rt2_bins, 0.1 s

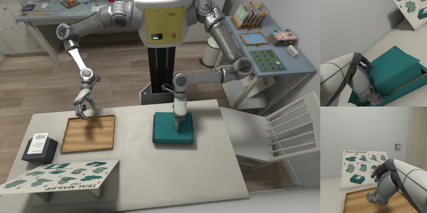R 542 -453 139, 67 31 -68, 71 -55 44, 45, tips 14 21 134, 25 85 135, 6 80 136, -11 44 71. L 595 26 101, 7 1 -100, -100 5 -7, 60, tips 10 -1 134, 16 -107 134, 7 -48 71, -11 -45 63. Base. Camera 963 -89 873, -51 3 -86, 8 100 -1

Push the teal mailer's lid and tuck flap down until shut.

0 129 110 127 119 129 132 162 128 128 128 128 128 128 128 128 128 128 128 128 127 128 128 129 137 129 113 128 128 128 128 129 128 128 128 128 128 128 128 128 128 128
